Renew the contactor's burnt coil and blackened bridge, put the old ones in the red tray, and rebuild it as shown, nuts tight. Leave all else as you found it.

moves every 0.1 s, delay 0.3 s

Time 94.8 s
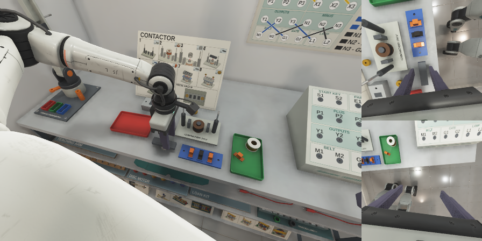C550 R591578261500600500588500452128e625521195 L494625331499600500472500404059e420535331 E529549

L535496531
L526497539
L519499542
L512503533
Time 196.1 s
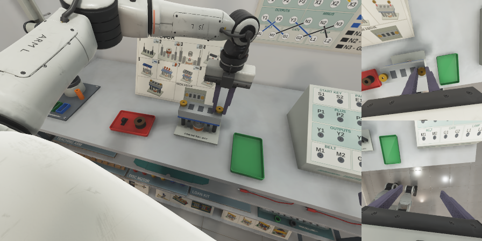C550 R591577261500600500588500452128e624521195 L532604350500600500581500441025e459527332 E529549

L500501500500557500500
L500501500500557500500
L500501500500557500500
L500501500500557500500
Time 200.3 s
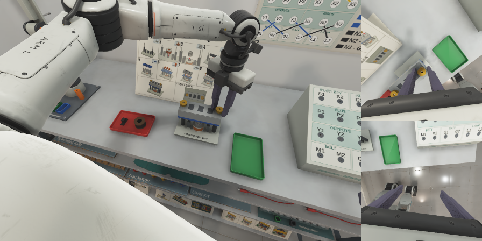C550 R591577261500600500588500452128e624521195 L532605349500600500580500440037e459528332 E529549

L500499500500444500500e503491498
L500500500500443500500
L501500500500443500500
L500500500500444500500
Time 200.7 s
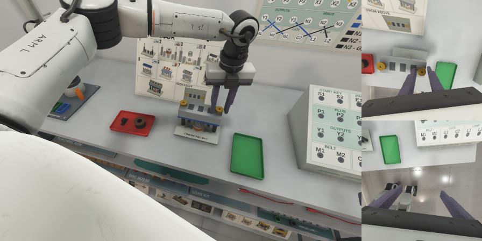C550 R591577261500600500588500452128e624521195 L532605349500600500598500521037e460526332 E529549

L500500500500446500463
L500500500500456500500
L500499500500469500500
L500500500500484500500
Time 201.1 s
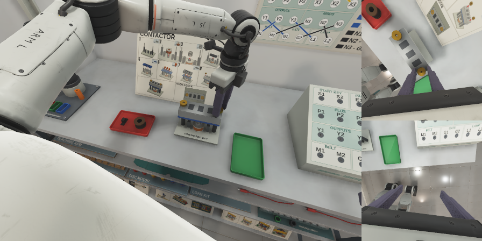C550 R591577261500600500588500452128e624521195 L532605350500600500539500592037e460523331 E529549

L500500500500495500500
hold
hold
hold
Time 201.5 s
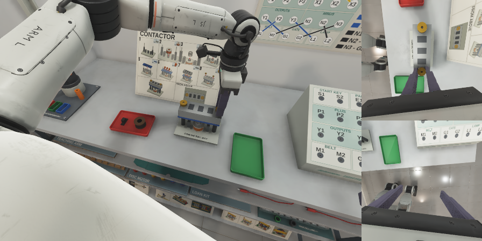C550 R591577261500600500588500452128e624521195 L532605350500600500510500599026e461522331 E529549

hold
L500500500500519500500
L500500500500540500500
L500500500500550500500
L500500500500554500500
L500500500500556500500
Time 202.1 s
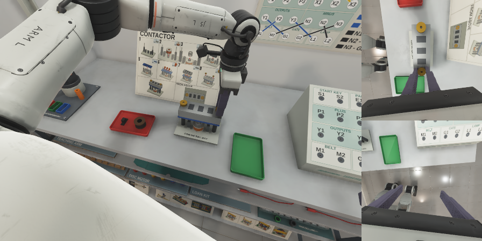C550 R591577261500600500588500452128e624521195 L532605349500600500539500592025e460523331 E529549

L500500500500557500500
L500500500500557500500
L500500501500557500500e499501500
L500500501500557500500
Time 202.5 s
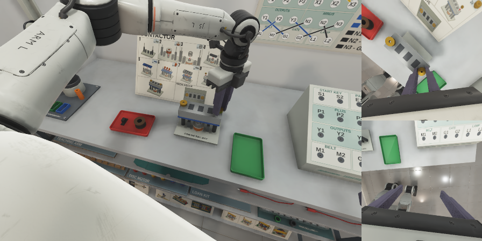C550 R591577261500600500588500452128e624521195 L532605349500600500591500543025e459526332 E529549

L500500501501557500500
L500500501500557500500
L500500500500556500500
L500500500501556500500
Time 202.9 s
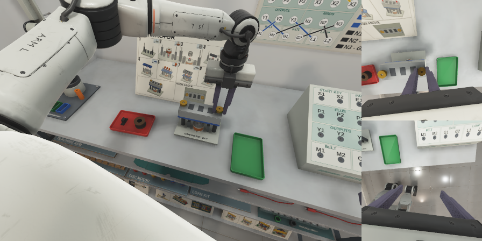C550 R591576261500600500588500452128e624521195 L532604349500600500586500449025e459527332 E529549

L500500500500557500500
L500500500500557500500
L500500500501557500500
L500500500500557500500
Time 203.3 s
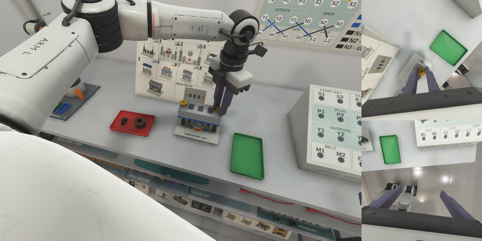C550 R591576261500600500588500452128e624521195 L532605349500600500528500404025e459530333 E529549

L500500500500557500500e500500500
L500500500501557500500
L500500500500557500500
L500500500500557500500
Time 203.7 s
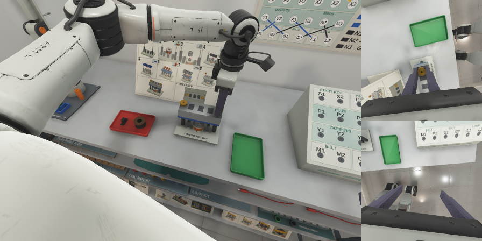C550 R591577261500600500588500452128e624521195 L532605349500600500445500417025e459531333 E529549

L500500500500556500500
L500500500500556500500
L500500500500557500500
L500500500500557500500
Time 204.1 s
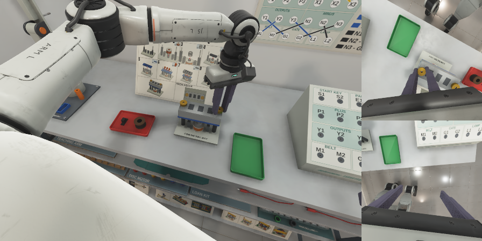C550 R591577261500600500588500452128e624521195 L532605350500600500401500488025e459533333 E529549

L500500500500555500512
L500500500500544500500
L500500500500530500500
L500500500500516500500
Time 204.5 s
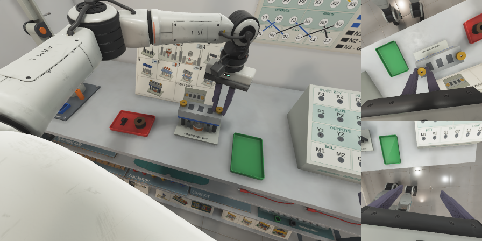C550 R591577261500600500588500452128e624521195 L532605350500600500433500574025e459534333 E529549

hold
hold
hold
L500500500500500500500
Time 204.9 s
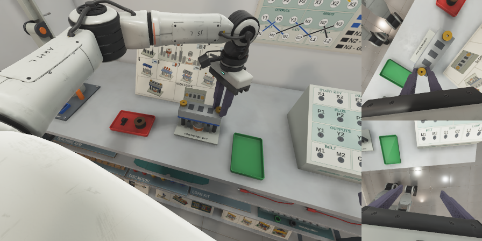C550 R591577261500600500588500452128e624521195 L532605350500600500457500590037e459534333 E529549

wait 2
L500500500500481500500e501496500
L500500500500460500500
L500500500500450500500
L500500500500446500500
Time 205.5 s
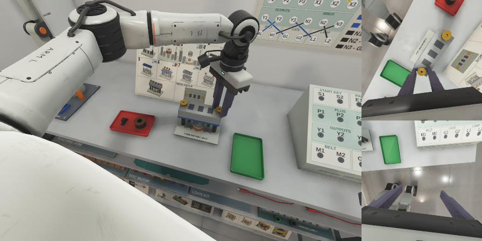C550 R591577261500600500588500452128e624521195 L532606350500600500440500580037e459535333 E529549

L500500500500444500500
L500500500500443500500
L500500500500443500500e500495499
L500500500500443499500
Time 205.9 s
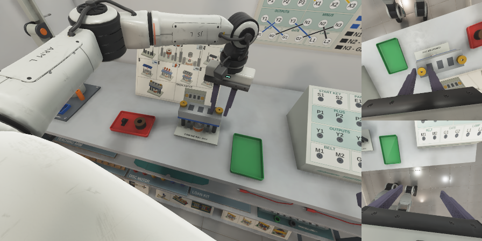C550 R591578261500600500588500452128e624521195 L532606350500600500401500510037e459534333 E529549

L500499500500443499500
L500499500500443500500
L500500500500444500500
L500500500500444500500
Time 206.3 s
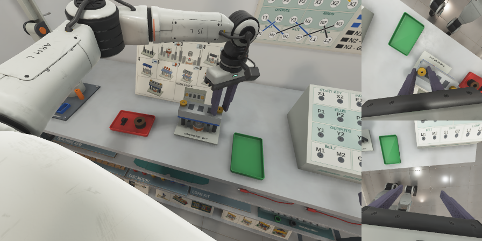C550 R591577261500600500588500452128e624521195 L532605350500600500428500430037e459532333 E529549

L499500500500443500500e500493499
L500500500500443500500
L500500500500444499500
L500500500500444499500
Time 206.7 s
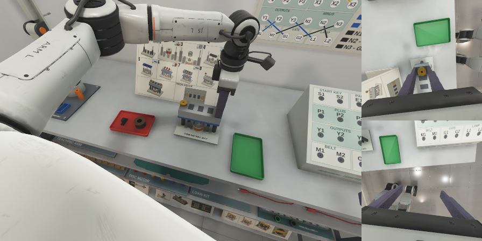C550 R591577261500600500588500452128e624521195 L532605350500600500495500400037e459530333 E529549

L500500500500443500500
L500500500500443500500
L500500500500443500500
L500500500500444500500
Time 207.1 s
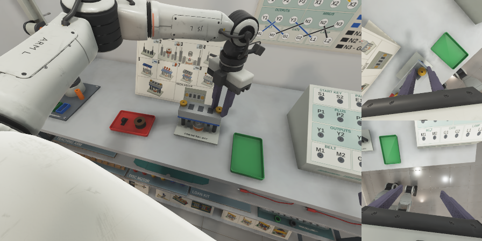C550 R591577261500600500588500452128e624521195 L532605350500600500573500431037e459528333 E529549

L500500500500444500500e502492498
L500500500500443500500
L500500500500443500500
L500500500500444500500
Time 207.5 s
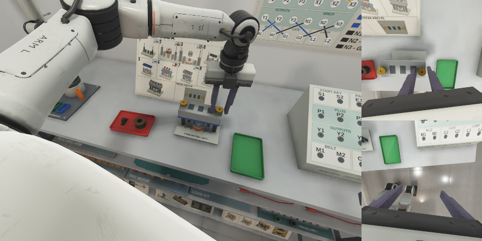C550 R591577261500600500588500452128e624521195 L532605350500600500598500521037e460526332 E529549

L500500500500444500500
L500500499500445500463
L500500499500456500500
L500500500500470500500
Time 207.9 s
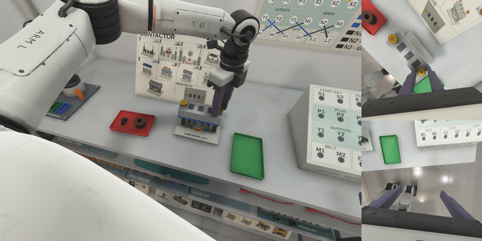C550 R591576261500600500588500452128e624521195 L532605350500600500557500582037e460524332 E529549

L500500500500484500500
hold
hold
hold
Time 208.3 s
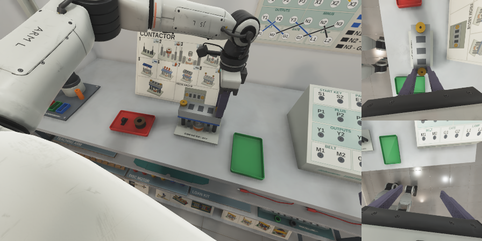C550 R591576261500600500588500452128e624521195 L532605349500600500511500599026e460523331 E529549

hold
L500500500500519500500
L500500500500539500500
L500500500500550500500
L500500500500555500500
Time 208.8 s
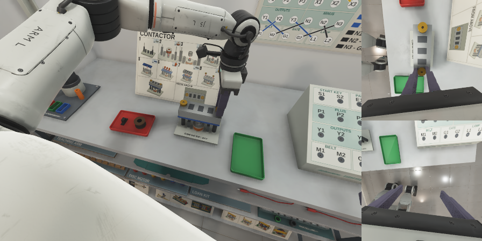C550 R591576261500600500588500452128e624521195 L532605349500600500522500597026e460523331 E529549

L500500500500556500500
L500500500500556500500
L500500500500557500500e500503501
L500500500500557500500
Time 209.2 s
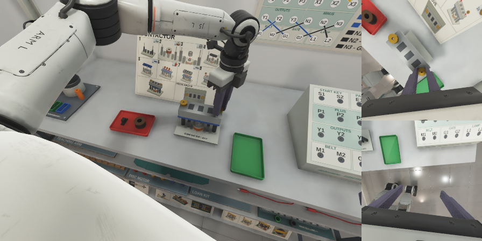C550 R591576261500600500588500452128e624521195 L532605350500600500591500542026e459526332 E529549

L500500500500557500500
L500500500500557500500
L500500500500557501500
L500500500500556501500
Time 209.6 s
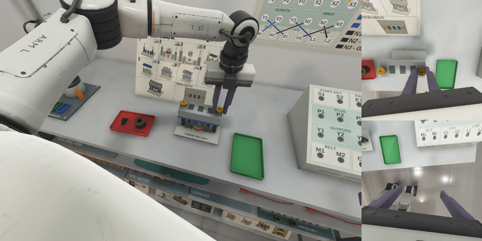C550 R591577261500600500588500452128e624521195 L532605350500600500595500468026e459528332 E529549

L500500500500556500500
L500500500500557500500
L500500500500557500500e499501500
L500500500500557500500
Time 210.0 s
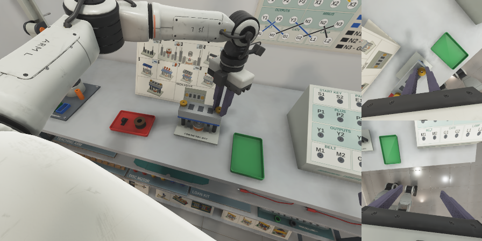C550 R591577261500600500588500452128e624521195 L532605349500600500528500404026e459530333 E529549

L500500500500557500500
L500500500500556500500
L500500500500556500500
L500500500500557500500
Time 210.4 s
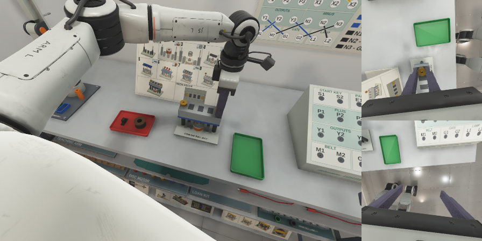C550 R591577261500600500588500452128e624521195 L532605349500600500454500411026e459531333 E529549

L500500500500557500500
L500500500500557500500
L500500500500557500500e501499500
L500500500500557500500
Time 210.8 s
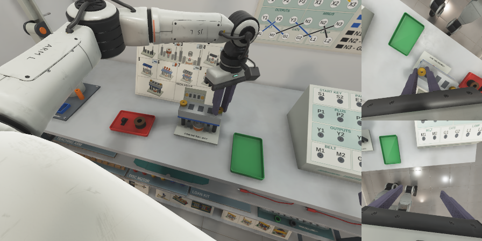C550 R591577261500600500588500452128e624521195 L532605349500600500403500477026e459533333 E529549

L500500500500557500500
L500500500500554500511
L500500500500544500500
L500500500500531500500
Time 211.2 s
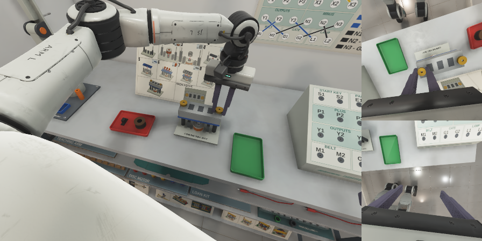C550 R591577261500600500588500452128e624521195 L532605349500600500426500567026e459533333 E529549

L500500500500516500500
hold
hold
hold
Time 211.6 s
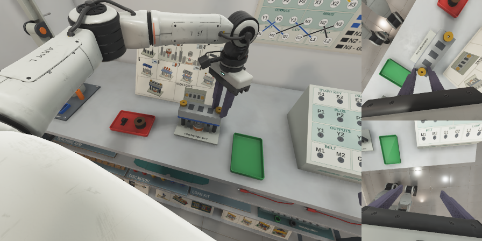C550 R591577261500600500588500452128e624521195 L532605349500600500457500590037e459534333 E529549

hold
L500500500500481500500
L500500500500461500500
L500500500500450500500
L500500500500445500500e501496500
L500500500500443500500
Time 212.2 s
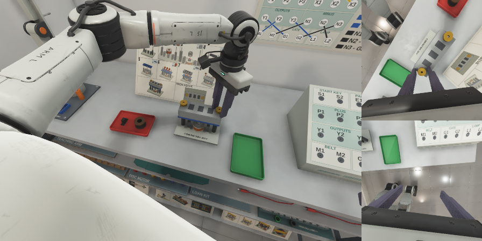C550 R591577261500600500588500452128e624521195 L532605349500600500440500580037e459534333 E529549

L500500500500443500500
L500500500500444500500
L500499500500444500500
L500500500500443500500e500495499
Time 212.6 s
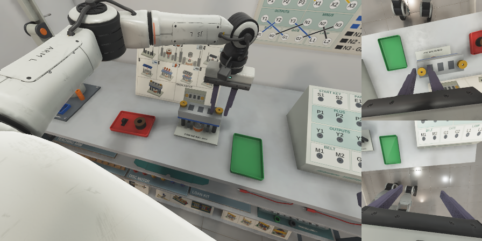C550 R591578261500600500588500452128e624521195 L532606349500600500400500509037e459534333 E529549

L500500500500443500500
L500500500500443500500
L500499500500443500500
L500500500500444499500
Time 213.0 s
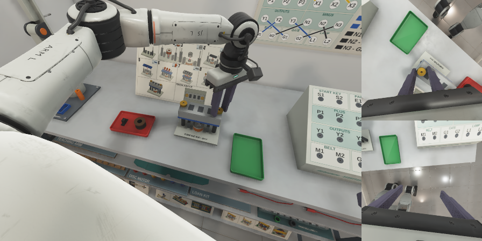C550 R591577261500600500588500452128e624521195 L532605349500600500428500431037e459531333 E529549

L500500500500444500500
L500501500500443500500
L500500500500443500500e501493499
L500500500500443500500
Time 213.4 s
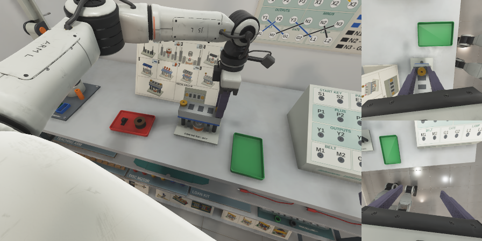C550 R591576261500600500588500452128e624521195 L532605349500600500516500401037e459530333 E529549

L500499500500444500500
L500500500500444500500
L500500500500443500500
L500500500500443500500
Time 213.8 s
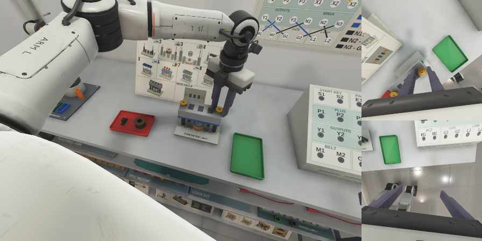C550 R591577261500600500588500452128e624521195 L532605349500600500580500440037e459528333 E529549

L500500500500444500500
L500500500500444500500
L500500500500443500500e503491498
L500500500500443500500
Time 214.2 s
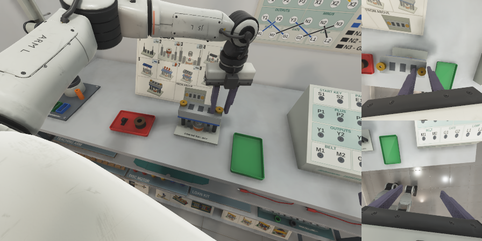C550 R591577261500600500588500452128e624521195 L532605350500600500598500521037e459527332 E529549

L500500500500446500463
L500500500500456500500
L500500500500469500500
L500500500500484500500
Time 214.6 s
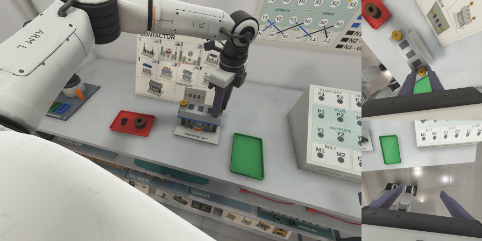C550 R591577261500600500588500452128e624521195 L532605350500600500548500588037e460524332 E529549

hold
hold
hold
hold
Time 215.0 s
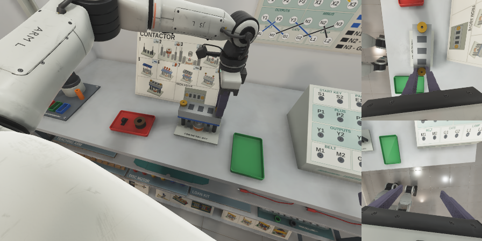C550 R591577261500600500588500452128e624521195 L532605350500600500511500599025e460523331 E529549

L500500500500519500500
L500500500500539500500
L500500500500550500500
L500500500500555500500
L500500500500556500500
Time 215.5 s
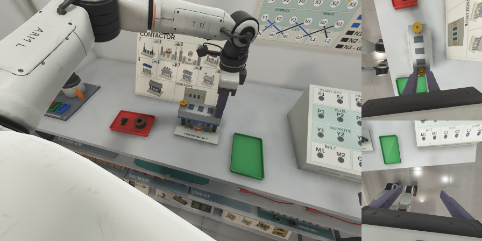C550 R591577261500600500588500452128e624521195 L532605349500600500548500588025e460524332 E529549

L500500500500557500500
L500500500500557500500
L500500500500557500500
L500500500501557500500
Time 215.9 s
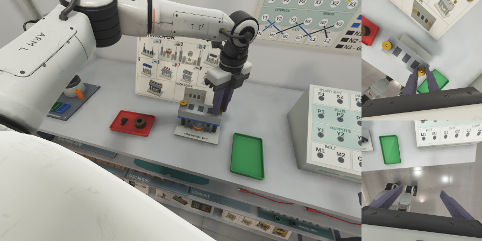C550 R591577261500600500588500452128e624521195 L532605349500600500598500521025e459527332 E529549

L500500500501556500500
L500500500500556500500e501500500
L500500500500557501500
L500500500500557500500
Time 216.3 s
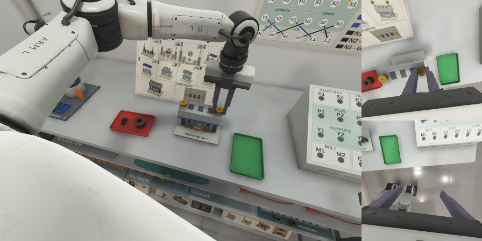C550 R591577261500600500588500452128e624521195 L532605349500600500586500449025e459529333 E529549

L500500500500557500500
L500500500500557500500
L500500500500557500500
L500500500500557500500
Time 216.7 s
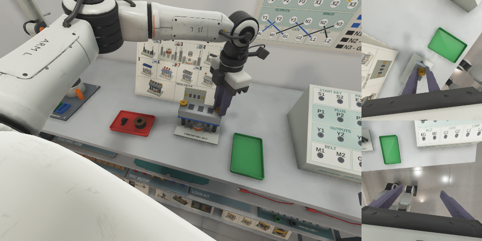C550 R591577261500600500588500452128e624521195 L532605349500600500506500400025e459530333 E529549

L500500500500556500500
L500500500501556500500
L500500500501557500500
L500500500500557500500
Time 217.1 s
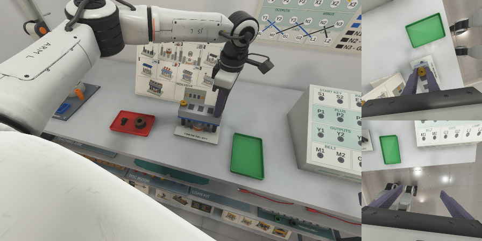C550 R591577261500600500588500452128e624521195 L532605349500600500428500430025e459532333 E529549

L500500500500557500500e501500500
L500500500500557500500
L500500500500557500500
L500500500500557500500
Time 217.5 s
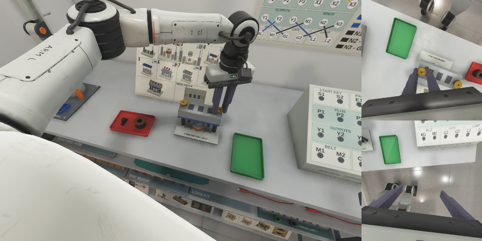C550 R591577261500600500588500452128e624521195 L532605349500600500400500499025e459533333 E529549

L500500500500554500512
L500500500500544500500
L500500500500531500500
L500500500500516500500
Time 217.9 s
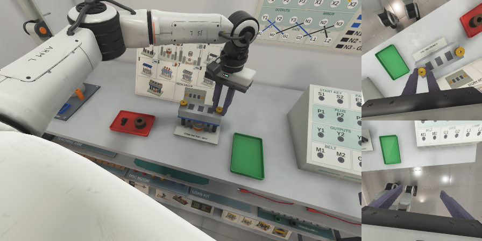C550 R591577261500600500588500452128e624521195 L532605349500600500439500579025e459534333 E529549

hold
hold
hold
hold
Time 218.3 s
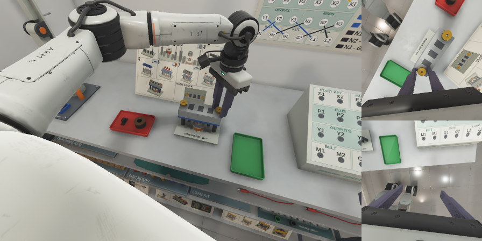C550 R591577261500600500588500452128e624521195 L532605349500600500457500590037e459534333 E529549

L500500500500481500500
L500500500500461500500
L500500500500451500500e501496500
L500500500500448500500
L500500500500446500500
L500500500500446500500
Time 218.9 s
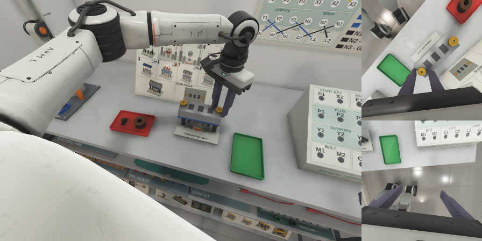C550 R591577261500600500588500452128e624521195 L532605349500600500426500568037e459534333 E529549

L500500500500446500500
L500500500500446500500e500494499
L500500500500446500500
L500499500500445499500
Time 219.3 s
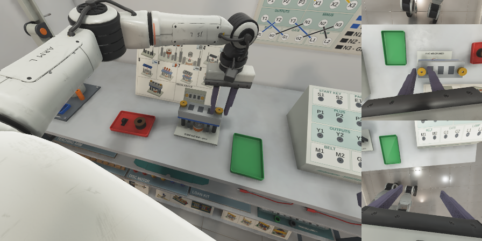C550 R591577261500600500588500452128e624521195 L532606350500600500400500493037e459534333 E529549

L500499500500445499500
L500500500500446500500
L500500500500446500500
L500500500500446500500
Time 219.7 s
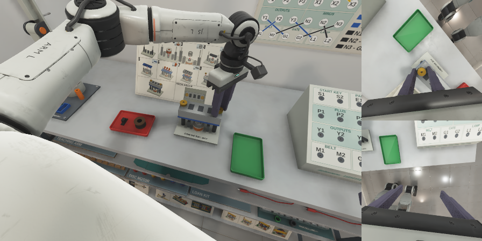C550 R591577261500600500588500452128e624521195 L532605349500600500447500415037e459531333 E529549

L500500500500446500500
L500500500500446500500
L500500500500446500500e501494499
L500500500500446500500
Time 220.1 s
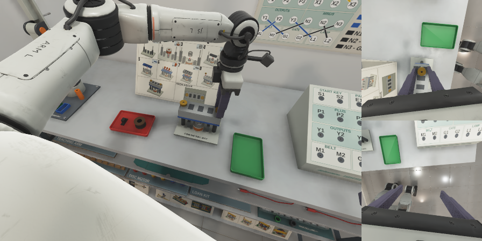C550 R591577261500600500588500452128e624521195 L532605350500600500516500401037e459530333 E529549

L500500500500446500500
L500500500500446500500
L500500500500446500500
L500500500500446500500
